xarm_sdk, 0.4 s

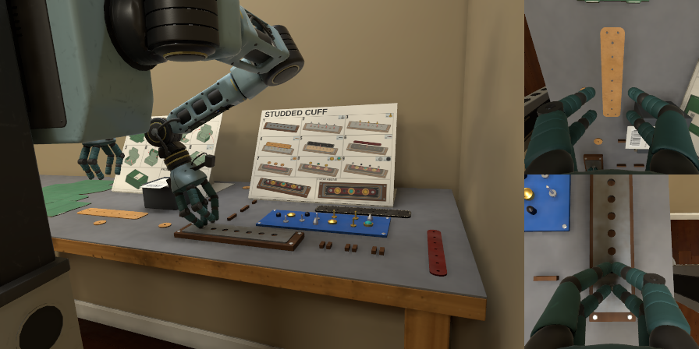R 307 -102 39, -2 -42 -91, -100 6 0, 0, tips 19 -6 130, 19 7 130, -19 9 131, -19 -8 131. L 398 273 125, 0 0 -100, 100 -6 0, 43, tips 19 29 131, 19 -29 131, -19 -29 131, -19 30 131. Base. Camera -368 -504 293, 91 35 -20, 35 -94 -6
right.set_servo_cartesian([306.9, -101.5, 39.1, -179.9, -24.9, -93.3])
right.set_gripper_position(0)
right.move_thumb(18.6, -6.2, 130.2)
right.move_index(18.6, 6.9, 130.2)
right.move_middle(-18.6, 8.6, 131.0)
right.move_ring(-18.6, -8.3, 130.8)
left.set_servo_cartesian([397.7, 272.8, 124.8, 179.8, 0.3, 86.7])
left.set_gripper_position(324)
left.move_thumb(18.6, 29.3, 131.2)
left.move_index(18.6, -29.4, 131.0)
left.move_middle(-18.6, -29.4, 131.0)
left.move_ring(-18.6, 29.5, 130.9)
base.move(0.0, 0.0, 0.0)

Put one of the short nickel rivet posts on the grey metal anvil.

right.set_servo_cartesian([306.7, -101.5, 39.2, -179.9, -24.9, -93.3])
right.set_gripper_position(79)
right.move_thumb(18.6, -14.3, 131.1)
right.move_index(18.6, 14.0, 131.2)
right.move_middle(-18.6, 13.8, 130.9)
right.move_ring(-18.6, -13.6, 130.8)
left.set_servo_cartesian([397.5, 273.0, 124.9, 179.8, 0.2, 86.7])
left.set_gripper_position(327)
left.move_thumb(18.6, 29.6, 131.2)
left.move_index(18.6, -30.0, 131.4)
left.move_middle(-18.6, -30.0, 131.4)
left.move_ring(-18.6, 30.1, 131.3)
